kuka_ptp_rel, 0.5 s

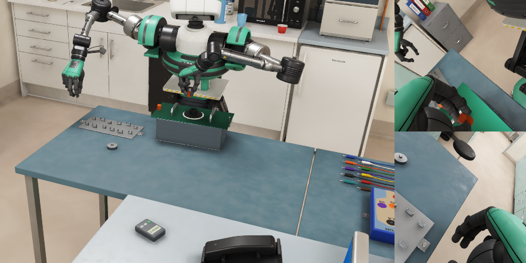R joints 55 113 -53 128 89 -42 19, 409 -399 972, 0 1 -100, 100 9 0, 25, tips 15 27 124, 24 67 126, 6 67 125, -10 40 66, -21 39 59. L joints 93 59 -72 125 118 -73 -38, 339 76 1031, 1 0 -100, 24 97 0, 6, tips 15 -37 124, 24 -59 125, 6 -56 125, -10 -42 56, -22 -41 51. Torso joints 237. Base. Camera 2049 599 1750, -86 -24 -45, -30 95 6

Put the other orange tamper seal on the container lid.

R: GRIP(25.2)
L: PTP_REL {A1 -3.63, A2 15.05, A3 5.57, A4 -5.82, A5 7.99, A6 -10.36, A7 -16.54}
L: GRIP(0.0)
